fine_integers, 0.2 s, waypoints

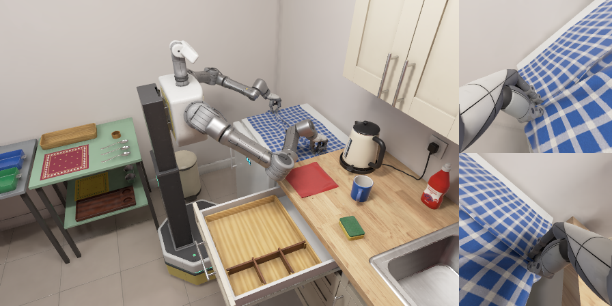R 708 -242 866, 0 0 -100, 100 6 0, 6, tips 16 35 134, 25 56 136, 7 58 136, -11 43 72. L 705 259 867, 0 0 -100, -100 6 0, 1, tips 17 -38 135, 26 -55 136, 7 -57 136, -11 -44 71. Base. Camera -192 -1388 1955, 25 75 -61, 93 -36 -6
70798,-24160,86638,21525,22875,27,588,1597,3490,13422,2529,5645,13560,684,5752,13555,-1073,4327,7155,70481,25904,86651,21518,-22878,51,140,1650,-3846,13472,2607,-5520,13593,664,-5692,13572,-1066,-4365,7111,0,0,0

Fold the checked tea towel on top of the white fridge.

70764,-24215,86469,21544,22878,-21,0,1697,3990,13422,2529,5145,13460,684,5152,13555,-1074,4324,7161,70464,25939,86525,21519,-22875,11,0,1750,-4446,13472,2585,-5191,13495,664,-5091,13572,-1070,-4383,7091,2,2,0
